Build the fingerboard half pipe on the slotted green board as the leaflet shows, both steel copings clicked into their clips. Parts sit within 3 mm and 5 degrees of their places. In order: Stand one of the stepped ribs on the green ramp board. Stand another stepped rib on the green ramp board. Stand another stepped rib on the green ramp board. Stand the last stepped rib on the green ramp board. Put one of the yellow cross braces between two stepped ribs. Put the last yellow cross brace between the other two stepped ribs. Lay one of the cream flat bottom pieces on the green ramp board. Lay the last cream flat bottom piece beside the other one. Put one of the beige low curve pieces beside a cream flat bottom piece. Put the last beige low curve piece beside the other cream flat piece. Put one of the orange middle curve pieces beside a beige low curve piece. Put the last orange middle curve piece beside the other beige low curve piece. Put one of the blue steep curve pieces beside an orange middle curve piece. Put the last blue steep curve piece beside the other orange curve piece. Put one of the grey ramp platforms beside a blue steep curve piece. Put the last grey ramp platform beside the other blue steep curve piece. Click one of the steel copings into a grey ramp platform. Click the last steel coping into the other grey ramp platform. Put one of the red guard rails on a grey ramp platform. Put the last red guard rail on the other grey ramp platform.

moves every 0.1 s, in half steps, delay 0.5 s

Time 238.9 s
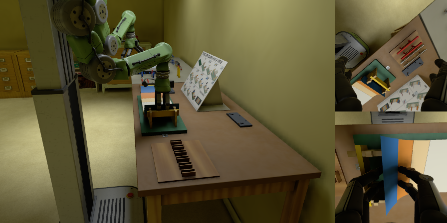C522 R493597510498600499484500599031t519477647i518524647m482524646r482478647e439538457 L446563629506598517552483584126t519596631i518404632m482404633r482596633e424530550

R500476494500502497500
R500478492
R498486490500500497500m500501501r500499500
R498492493501500499500
hold
hold
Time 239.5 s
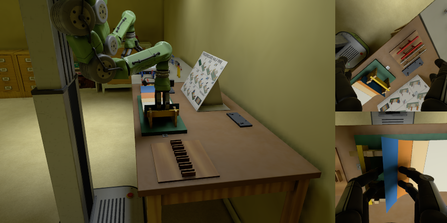C522 R493596510498600499484500599033t519476647i518524647m482523646r482477647e439538457 L446563629505598517552483584126t519596631i518404632m482404633r482596633e424530550

hold
hold
hold
R503500500
hold
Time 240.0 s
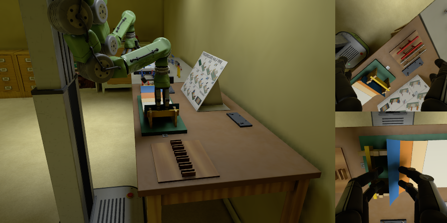C522 R493592509500600500485500599033t519476647i518524647m482524647r482476647e438537455 L446563629506598517552483584126t519596631i518404632m482404633r482596633e424530550

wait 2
Rt500507500i500494500m500494500r500505500
hold
Rt500507500i500494500m500494500r500505500
Rt500507500i500494500m500494500r500505500
Rt500507500i500494500m500494500r500505500
Rt500507500i500494500m500494500r500505500
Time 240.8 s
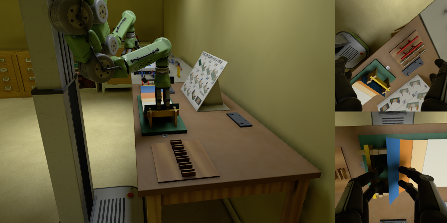C522 R493592509500600500485500599033t519476647i518524647m482524647r482476647e438537456 L446563629506598517552483584126t519596631i518404632m482404633r482596633e424530550

Rt500507499i500494499m500494499r500506499
Rt500501499i500498499m500498499r500506500
Rr500505500
Rr500505500
Rt500506498i500494498m500494498r500503498
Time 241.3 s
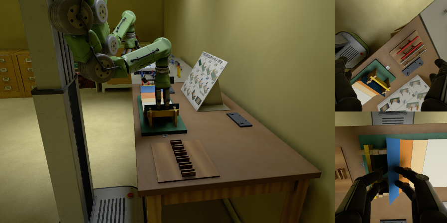C522 R493592509500600500485500599012t519488647i518515647m482515647r482484647e438537456 L446563629506598517552483584126t519596631i518404632m482404633r482596633e424530550

Rt500510497i500489496m500489496r500508496
Rt500512496i500484494m500484494r500512494
hold
hold
R500504497
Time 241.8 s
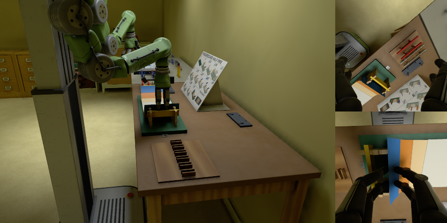C522 R493592509500600500485500599010t519488647i518514647m482514647r482489647e438537456 L446563629506598517552483584126t519596631i518404632m482404633r482596633e424530550

hold
R493506496
R488506495
R486506495
R488506495
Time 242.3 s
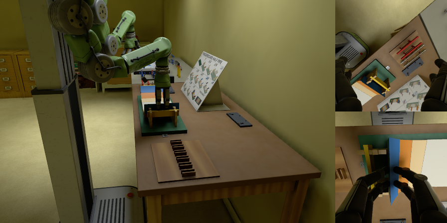C522 R493592509500600500485500599006t519491647i518513647m482512647r482490646e438537456 L446563629506598517552483584126t519596631i518404632m482404633r482596633e424530550

R494506497
R500506497
R506506497
R508508497
R507508498
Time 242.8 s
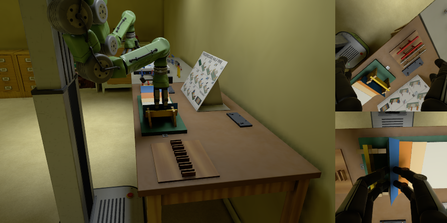C522 R491592509500600500485500599005t519491647i518511646m482511646r482490646e437537455 L446563629506598517552483584126t519596631i518404632m482404633r482596633e424530550

R503508497499500499500
Rt500510495i500488495m500488495
hold
hold
R501506499t500505498i500494498m500494498r500506498
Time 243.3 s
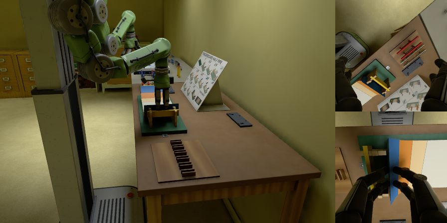C522 R493592509499600500485499599005t519490647i518511646m482511646r482490646e438538455 L446563629506598517552483584126t519596631i518404632m482404633r482596633e424530550

Rt500500501i500500501m500500501r500501500
Rt500499500i500501500m500501500r500499500
R501502499t500499500i500502500m500502500r500499500
R501494499t500499499i500503500m500503500r500499499
R500484500t500498499i500504500m500504500r500498499
R499474499t500491499i500509500m500509500r500492500
R499464499t500487499i500514500m500513500r500486500
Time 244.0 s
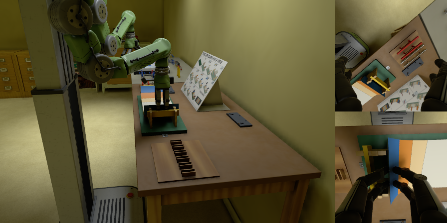C522 R493592509500600500485500599006t519489647i518511646m482511646r482489646e438538456 L446563629506598517552483584126t519596631i518404632m482404633r482596633e424530550

R499454499t500488500
R499450499i500507500
R499468499t500498500
hold
hold
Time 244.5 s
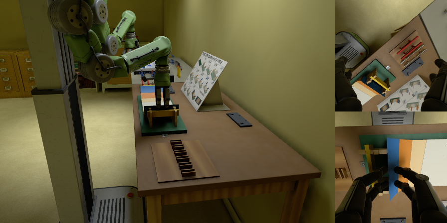C522 R493590509500600500485500599015t519485647i518516646m482516646r482485646e438537456 L446563629505598517552483584126t519596631i518404632m482404633r482596633e424530550

hold
hold
B504506504
B510515511
B517526519
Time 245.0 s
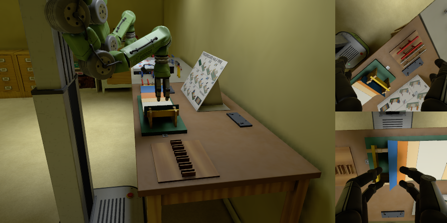C522 R493581509500600500485500599037t519474647i518527646m482527646r482473646e439535457 L446563629506598517552483584126t519596631i518404632m482404633r482596633e424530550

B524536525
B529544530
B532550535
B534553537
B535554538
B533551536
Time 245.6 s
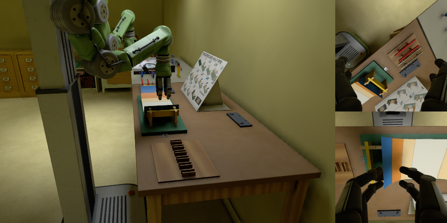C522 R495580516500600501482499598037t519474647i518527646m482527646r482473646e443535464 L445562634505598518549482585126t519596631i518404632m482404633r482596633e425530556

B530548534
B526541529
B521533523
R498498493 B515523517
B508512509
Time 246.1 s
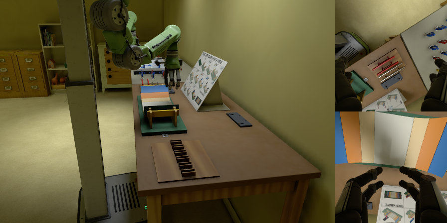C522 R506581558500600500469500595037t519474647i518527646m482527646r482473646e461535498 L441563669503598517538483591126t519596631i518404632m482404633r482596633e431530587

hold
hold
hold
hold
hold
